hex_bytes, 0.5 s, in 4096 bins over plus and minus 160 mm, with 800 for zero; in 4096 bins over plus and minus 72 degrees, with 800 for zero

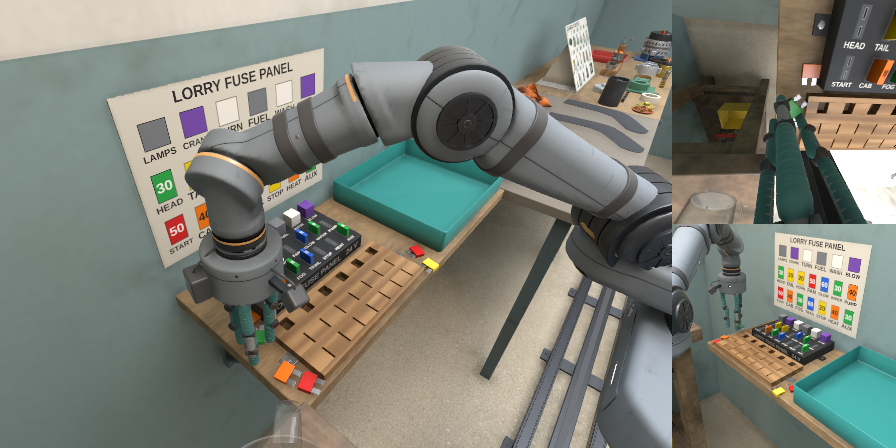R -109 497 343, -1 100 -2, -11 2 99, 35. Base. Camera 542, 2 61 79, 100 -3 0

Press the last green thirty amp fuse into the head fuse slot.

98AA5E6AC9AA91DA65BBF800800800
